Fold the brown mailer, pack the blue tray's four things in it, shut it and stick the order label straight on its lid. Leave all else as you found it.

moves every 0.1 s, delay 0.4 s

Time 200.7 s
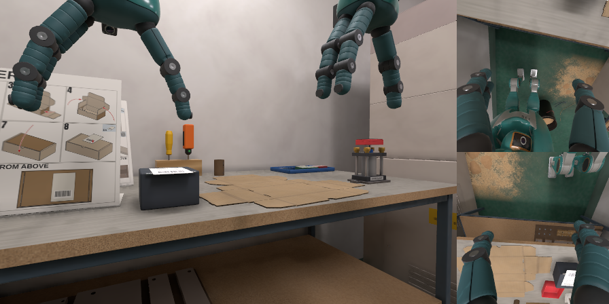C502 R545484324500600500414500449126t500425646i512574647m488574647e612451306 L470490312500600500585500552126t500575645i512426647m488426647e412442265 E469501

hold
R500497500 L500497500
R501490499e500494501 L500490500e501497501
R501482499501500500500e500486500 L500481499501500500500e501492501
R500474500e500479499 L501474499e503485499
R500474499501500500500e499478499 L500474499501500501500e504483499
R500477499e500478497 L500476500e505482498
R500482500e502478496 L500481500e504483497
R501484500e502477495 L500483500e504484496
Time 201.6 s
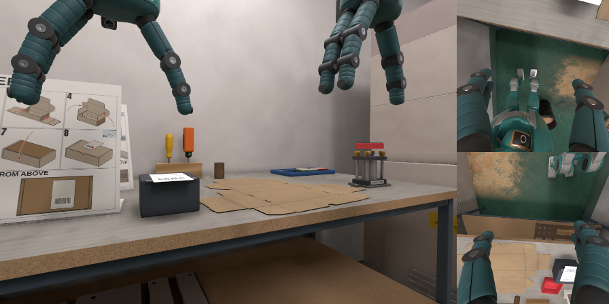C502 R546482323500600501414500449126t500425646i512574647m488574647e612451305 L470488312500600501585500552126t500575645i512426647m488426647e413444264 E469501

R500481500e502475494 L501482500e504482496
R500482500e502473493 L501483500e505483495
R500484500e502471491 L500485500e505484494
R499489501499500500500e502468490 L499490501499500499500e505486494
R499498502e501475491 L499499502e502494497
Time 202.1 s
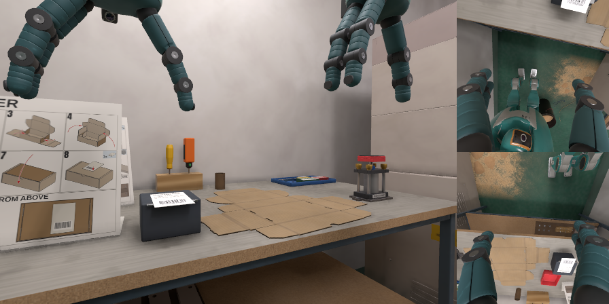C502 R546482322500600501414500449126t500425646i512574647m488574647e613452302 L471488310499600501585500552126t500575645i512426647m488426647e416446262 E469501

R500503502499500499500e499489496 L499504502499500499500
R500502501e498500500 L499505501499500500500
Re499503500
hold
hold
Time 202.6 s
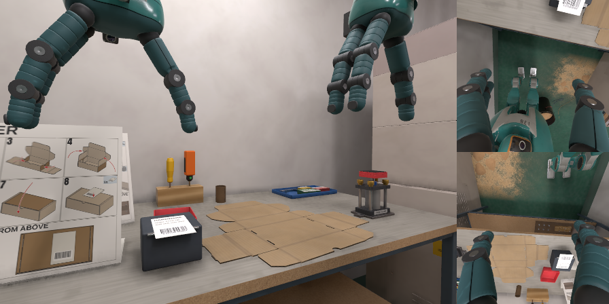C501 R547490321500600500414500449126t500425646i512574647m488574647e615449296 L472496309500600500585500552126t500575645i512426647m488426647e419451258 E469501

hold
hold
hold
hold
hold
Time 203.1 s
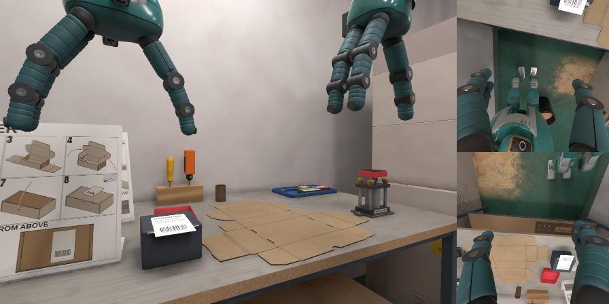C502 R547489321500600500414500448126t500425646i512574647m488574647e614448297 L471495310500600500585500552126t500575645i512426647m488426647e419452258 E469501

hold
R500500500
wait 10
L511497510503494490500t500497500i500503500m500503500
L521494521506488480500t500489500i500511500m500511500
L524490526507485476500t500488500i500512500m500512500
L522485526507485476500t500489500i500511500m500511500
L520481526507485475500t500497501i500501500m500501500
L517478527507484475500t500493502i500506501m500506501
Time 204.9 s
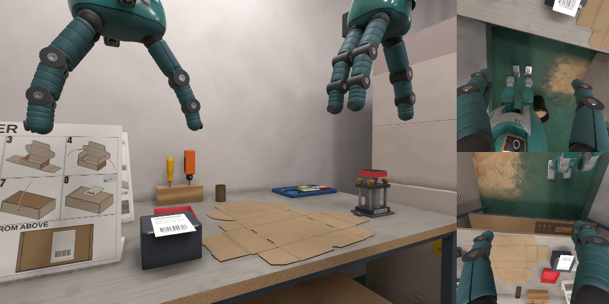C502 R547489321500600500414500448126t500425646i512574647m488574647e614448297 L475494313510599503581490557126t500573646i512428647m488428647e418452258 E469501

L513475527506485475500t500501500i500503500m500503500
L511472527505485475500t500500499
L507470527504485475500t500500498
L504468527504486475500t500492500i500505500m500505500
L499466527504486474500t500498499i500500499m500500499
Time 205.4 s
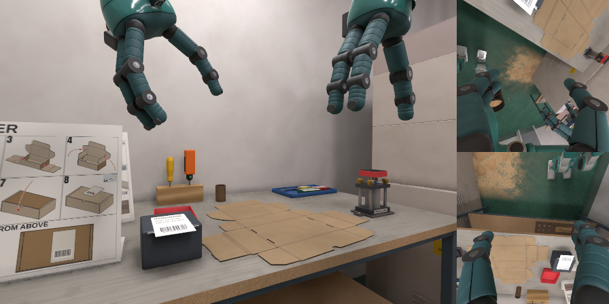C502 R547489321500600500414500448126t500425646i512574647m488574647e614448297 L487484328549584524548452573103t500560647i512440647m488440647e415459258 E469501

L495463526504486474500t500495500i500504500m500504500
L491462524504487475500t500503500i500497500m500497500
L488461524504487474500
L483461523503487474500t500503500
L479461522503487474500
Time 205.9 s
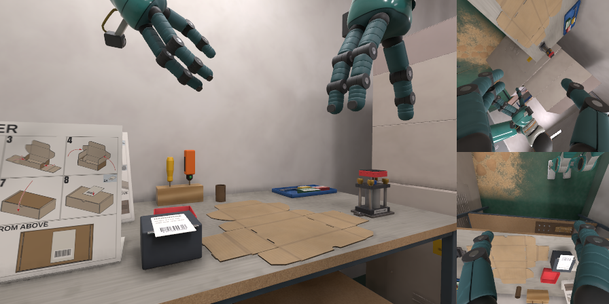C502 R547489321500600500414500448126t500425646i512574647m488574647e615448297 L489464345573548548494434575095t500557646i512445647m488445647e412467258 E469501

L474461521504487473500
L470462519504487473500
L466464517504488474500
L463466516504488474500
L459470515503487473500
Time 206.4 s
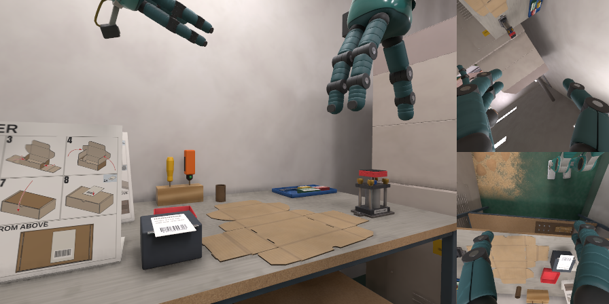C502 R547489321500600500414500448126t500425646i512574647m488574647e615448297 L480444356574513566451443566100t500559646i512442647m488442647e410471257 E469501

L458473513503487475500
L468481508502491482500
L479490504501494488500
L487494503501496491500e490476490
L487494503501496492500e492467489
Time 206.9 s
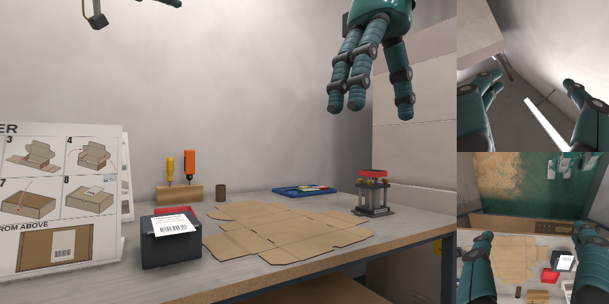C502 R547489321500600500414500448126t500425646i512574647m488574647e615448297 L457424366550473583413476544100t500559646i512442647m488442647e407474255 E469501

L483495504500496492500e494470488
L479495504500494492500e497477492
L474495505500493488500e499480494
L462495506500489481500
L451499507499486477500
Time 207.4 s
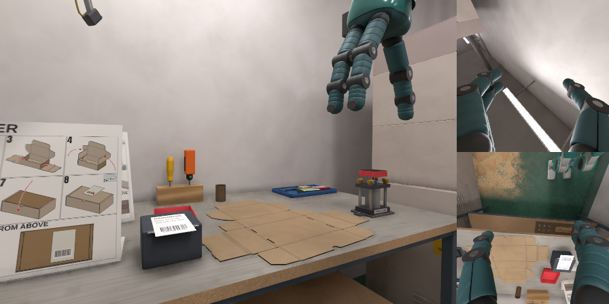C502 R547489321500600500414500448126t500425646i512574647m488574647e614448297 L448419368536463586407492536100t500559646i512442647m488442647e403461250 E469501

L447505506497484475500
L449514505494483476500
L454523504491483477500
L461533503487484479500e503488497
L467542502484485480500e504488497
